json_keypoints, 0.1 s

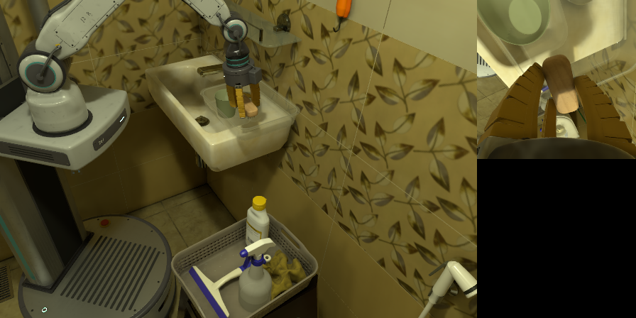R 514 215 922, 13 6 -99, 79 60 14, 51. Camera 724 -719 1507, -18 76 -63, 97 25 2
{"arm": {"points": [498.3, 208.1, 1041.2, 486.4, 194.1, 917.4, 542.0, 236.8, 927.5]}}

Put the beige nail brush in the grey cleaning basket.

{"arm": {"points": [484.9, 165.0, 1056.9, 474.7, 157.4, 933.7, 528.1, 185.6, 942.7]}}
